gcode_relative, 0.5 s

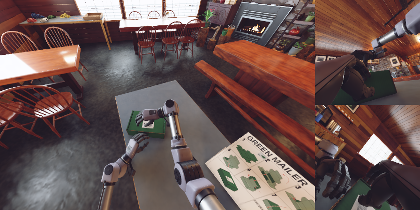R 573 105 915, -8 54 -84, -13 83 54, 37, tips 16 18 125, 23 70 125, 5 70 125, -13 71 122, -33 71 109. L 494 71 853, 59 -71 -38, -53 1 -85, 26, tips 15 -26 124, 22 -67 125, 5 -67 125, -13 -67 121, -33 -68 109. Base. Head 1 50. Camera 237 1 1510, 64 1 -77, 1 -100 0

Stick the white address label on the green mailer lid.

T1 G91 G1 X54.6 Y-27.8 Z6.3 A-0.2 B0.1 C-16.8 S32.1
T1 M100 (thumb) -0.9 5.4 -0.8
T2 G91 G1 X0.0 Y0.0 Z0.0 A0.0 B0.0 C0.0 S25.9
